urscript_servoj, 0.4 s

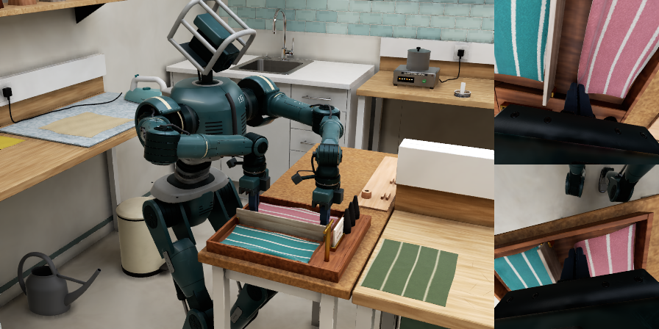R joints 101 35 -105 124 -87 79 -113, 343 -102 916, -1 -1 -100, -34 94 0, 2. L joints 89 0 -91 54 -90 89 -105, 548 -26 918, -1 0 -100, -34 94 0, 2. Torso joints 363. Base. Camera 1386 -1157 1642, -66 65 -36, 70 71 0
servoj([1.7650, 0.6167, -1.8279, 2.1637, -1.5117, 1.3717, -1.9710]) # right
rq_move(251) # right
servoj([1.5533, -0.0067, -1.5857, 0.9456, -1.5690, 1.5542, -1.8388]) # left
rq_move(251) # left
set_torso([0.363])
set_base([0.000, 0.000, 0.0000])

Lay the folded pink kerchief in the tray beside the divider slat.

servoj([1.7546, 0.6467, -1.8417, 2.1611, -1.5300, 1.3679, -1.9998]) # right
rq_move(253) # right
servoj([1.5432, -0.0513, -1.5903, 0.8826, -1.5747, 1.5415, -1.8582]) # left
rq_move(255) # left
